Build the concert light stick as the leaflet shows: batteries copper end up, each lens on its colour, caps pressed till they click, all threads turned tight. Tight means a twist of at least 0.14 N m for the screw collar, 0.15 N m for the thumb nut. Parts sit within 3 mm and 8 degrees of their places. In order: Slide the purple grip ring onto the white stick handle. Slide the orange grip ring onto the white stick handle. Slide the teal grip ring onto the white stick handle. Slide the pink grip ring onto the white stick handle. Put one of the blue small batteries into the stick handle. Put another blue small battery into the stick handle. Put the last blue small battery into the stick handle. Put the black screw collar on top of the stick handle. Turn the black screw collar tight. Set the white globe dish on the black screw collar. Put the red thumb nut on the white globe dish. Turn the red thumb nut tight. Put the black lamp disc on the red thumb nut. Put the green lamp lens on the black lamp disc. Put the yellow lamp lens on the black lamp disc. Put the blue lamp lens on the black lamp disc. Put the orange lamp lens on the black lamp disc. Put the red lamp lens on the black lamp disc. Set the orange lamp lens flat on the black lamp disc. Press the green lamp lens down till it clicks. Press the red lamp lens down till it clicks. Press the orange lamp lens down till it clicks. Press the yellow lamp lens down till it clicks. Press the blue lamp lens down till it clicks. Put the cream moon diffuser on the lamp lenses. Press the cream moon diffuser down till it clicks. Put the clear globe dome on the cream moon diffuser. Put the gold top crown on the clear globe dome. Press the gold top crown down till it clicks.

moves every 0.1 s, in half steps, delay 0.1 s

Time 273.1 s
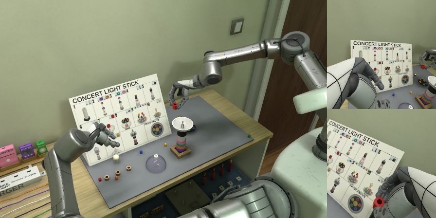C536 R520701532474595483428492569017t516533634i525567635m506566635r489547560e633625525 L461687454562571533547500412013t515470634i516429635m507453580r489457571e466666333

R521458409498486499500t500516496e513468490
R522470408498486499500t500516496
R520484411499484497500t500516495
R516502433499486497500t500516495
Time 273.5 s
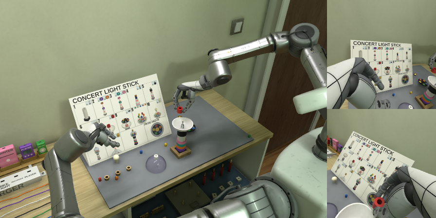C536 R524693512476595480421493561017t516533634i525567635m506566635r489547560e637616522 L461687454562571533547500412013t515470634i516429635m507453580r489457571e466666333

R510514459498490499500t500516495
R506514481500494500500t500516495
R504506495500496500500t500516495
Rt499516495
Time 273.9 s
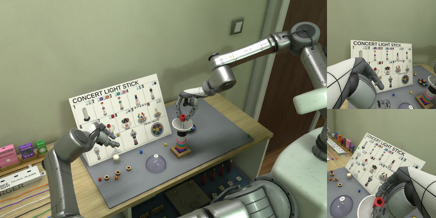C536 R526695502478595478417494555017t516533634i525567635m506566635r489547560e636616522 L461687454562571533547500412013t515470634i516429635m507453580r489457571e466666333

Rt499516495
Rt499516495
R503500499498500499500t499516495
R504504500t499516495
